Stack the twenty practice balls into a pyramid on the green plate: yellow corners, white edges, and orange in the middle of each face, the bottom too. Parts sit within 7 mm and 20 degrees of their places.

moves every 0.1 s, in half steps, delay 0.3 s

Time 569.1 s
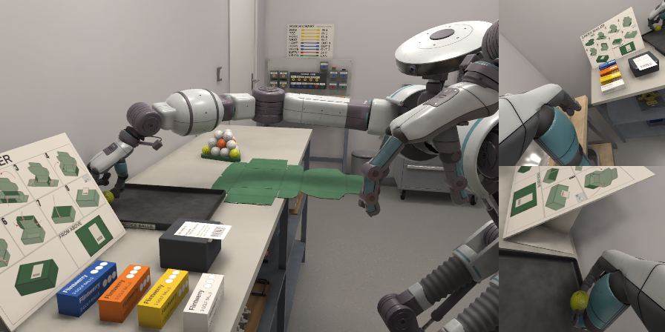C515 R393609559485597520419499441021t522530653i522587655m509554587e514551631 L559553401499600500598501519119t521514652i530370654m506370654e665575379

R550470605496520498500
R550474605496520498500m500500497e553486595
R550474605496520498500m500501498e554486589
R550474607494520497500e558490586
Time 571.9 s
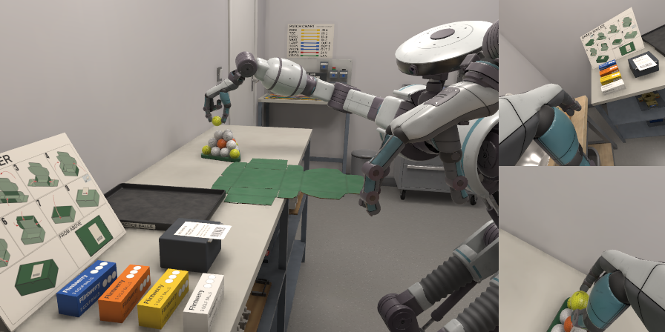C515 R465576705499600502406498534021t521530654i523587655m509555579e598557717 L559552402499600500598501519119t521514652i530370654m506370654e665575379

R505500511
hold
hold
R498520498502502498500
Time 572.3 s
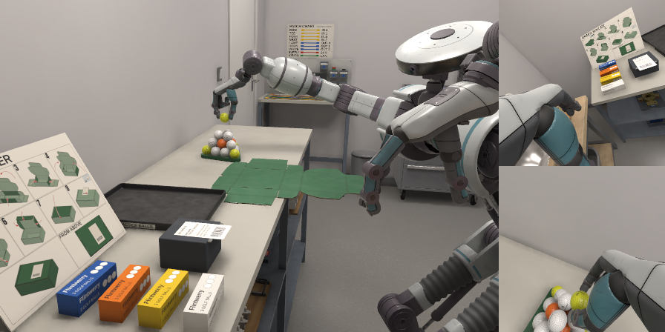C515 R471576717499600499410500543021t521530654i523587655m509555579e604559718 L560552402499600500598501519119t521514652i530370654m506370654e665575379

R498540498t501508498i501492498
R498548498502502498500t500503500i500497500
R500538500t500499500i500501500
R500526500
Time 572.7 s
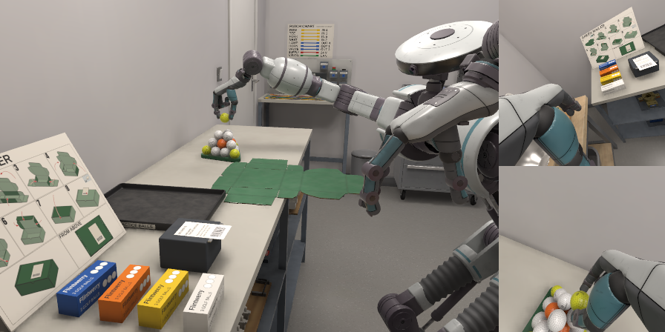C515 R471577717500600500410500544021t521530654i523587655m509555579e604559718 L559552402499600500598501519119t521514652i530370654m506370654e665575379

R502518500t500499500i500501500
hold
Rt500497500i499503500m500500501
Rt500494500i499506500m500499505
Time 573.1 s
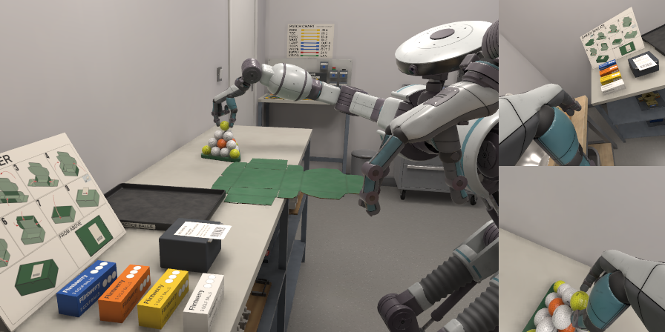C515 R471585717500600501410500545024t521528654i523588655m509555579e605560718 L559552402499600500598501519119t521514652i530370654m506370654e665575379

R500498500t500495500m500499508
R500488500i500502500m500499509
R504474498t500501500i500498500m499500507
R522458484t500498500i500501500m499500505
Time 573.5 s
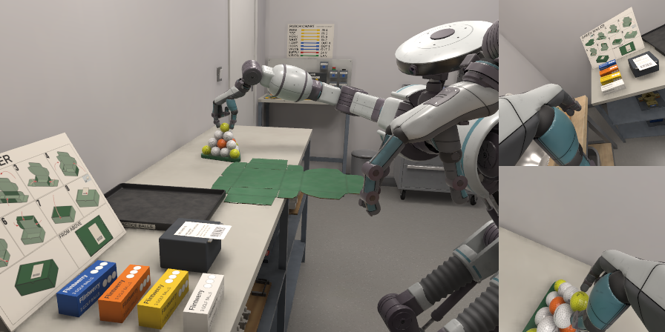C515 R471586717500600501410500545028t521525654i522591655m509555581e606560718 L559552402499600500598501519119t521514652i530370654m506370654e665575379

R541450470t500494500i500505500
R558440457t500490499i500509499
R565438452t500489499i499511499m500501501e526510504
R567440450t501490500i500510500e524510504
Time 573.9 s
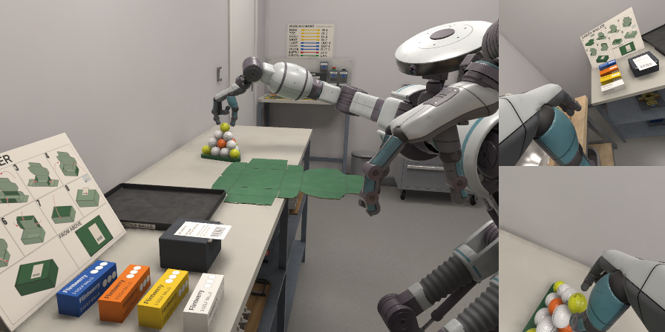C515 R473581716500600501410500545030t521523654i522593655m508554591e606560718 L559553402499600500598501519119t521514652i530370654m506370654e665575379

R563448454t500493500
R552460461
R541474472t500499500
R522488484
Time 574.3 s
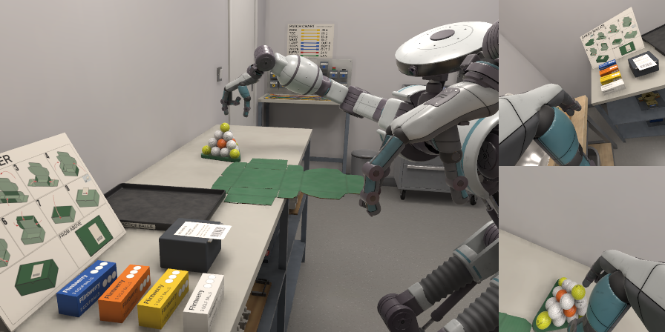C515 R485570707499600501410499545049t521511653i521605654m508554593e611561719 L560553402499600500598501519119t521514652i530370654m506370654e665575379

hold
R500502498
hold
hold
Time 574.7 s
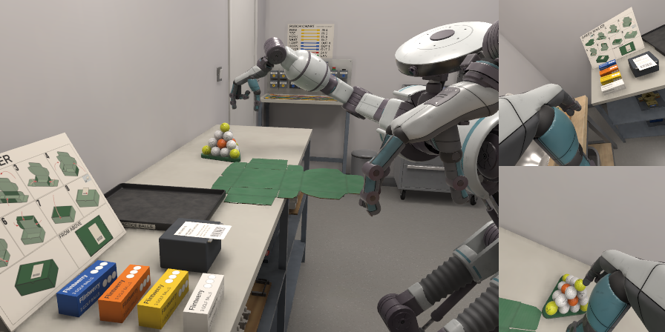C515 R493563700499600501410499545054t521507653i522608655m508555593e614562720 L560552402499600500598501519119t521514652i530370654m506370654e665575379

hold
hold
hold
hold
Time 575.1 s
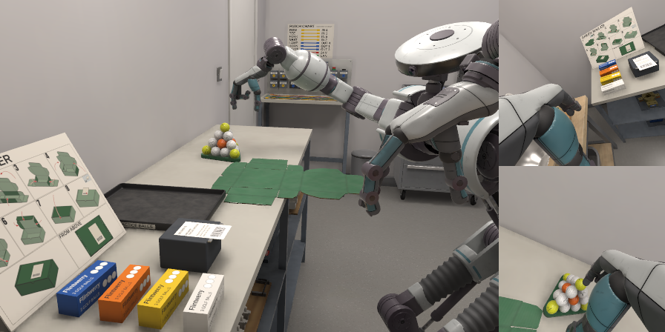C515 R493564700500600501410500545054t521507653i522608655m508555593e614562720 L559552402499600500598501519119t521514652i530370654m506370654e665575379

hold
hold
hold
hold
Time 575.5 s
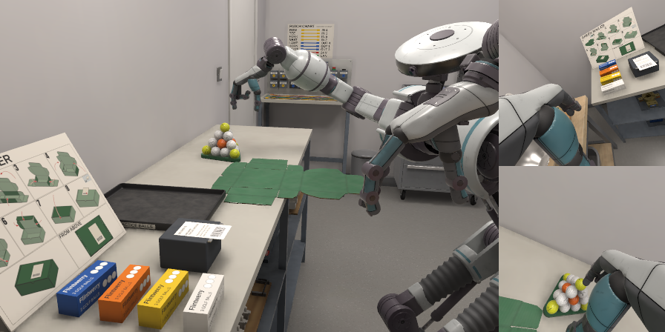C515 R493564700500600501410500545054t521507653i522608655m508555593e614562720 L559552402499600500598501519119t521514652i530370654m506370654e665575379

hold
hold
hold
hold
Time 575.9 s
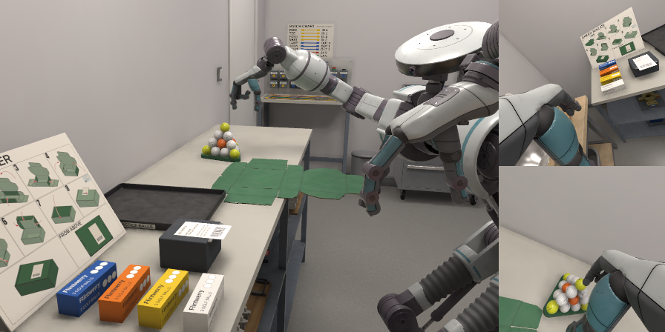C515 R493564700500600501410500545054t521507653i522608655m508555593e614562720 L559552402499600500598501519119t521514652i530370654m506370654e665575379

done
